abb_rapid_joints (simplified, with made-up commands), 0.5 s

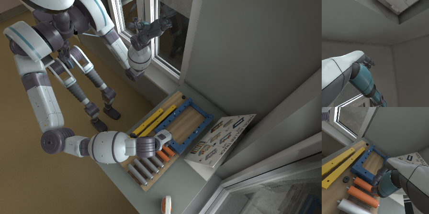R joints 89 28 -51 76 83 -77 -50, 846 -82 917, 8 -2 -100, 11 99 -1, 3, tips 22 45 154, 29 68 155, 5 70 155. L joints 54 5 -5 139 11 -24 114, 585 125 1449, 18 -66 73, -78 -55 -30, 119, tips 21 14 152, 30 -130 154, 6 -130 154. Torso joints 433. Base. Camera 1029 -362 1937, -29 39 -87, 78 62 2
T_ROB_R: MoveAbsJ [88.7,28.5,-51.0,76.2,83.2,-77.2,-49.9], v10, fine, tool0;
T_ROB_R: g_MoveTo 3.1;
T_ROB_R: Set_thumb [21.6,45.3,153.6];
T_ROB_R: Set_index [29.4,67.5,155.0];
T_ROB_R: Set_middle [5.5,70.1,154.9];
T_ROB_L: MoveAbsJ [54.5,5.3,-5.0,138.6,10.8,-24.0,114.3], v10, fine, tool0;
T_ROB_L: g_MoveTo 119.0;
T_ROB_L: Set_thumb [21.4,13.5,151.9];
T_ROB_L: Set_index [29.9,-129.6,153.6];
T_ROB_L: Set_middle [5.8,-130.1,154.5];
Set_torso [433.5];
Set_base [0.0,0.0,0.0];

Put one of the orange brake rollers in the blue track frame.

T_ROB_R: MoveAbsJ [86.5,29.8,-49.6,76.0,84.6,-75.8,-52.6], v50, fine, tool0;
T_ROB_R: g_MoveTo 22.0;
T_ROB_R: Set_thumb [21.7,35.3,153.4];
T_ROB_R: Set_index [30.0,80.6,154.8];
T_ROB_R: Set_middle [5.5,80.7,154.2];
T_ROB_L: Set_thumb [21.3,13.5,151.9];
T_ROB_L: Set_index [29.9,-129.5,153.6];
T_ROB_L: Set_middle [5.8,-130.0,154.5];
Set_base [0.0,0.3,0.0];
